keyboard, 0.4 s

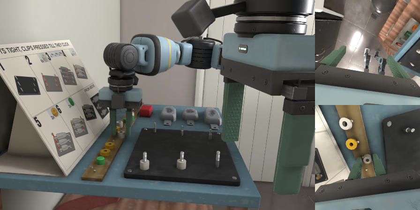R -94 276 747, 0 100 0, 100 0 -9, 30. L 106 120 277, 0 100 0, -16 0 99, 110. Base. Camera 303, 1 25 97, 100 -3 0

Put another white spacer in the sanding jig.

R> a1 r1 x30
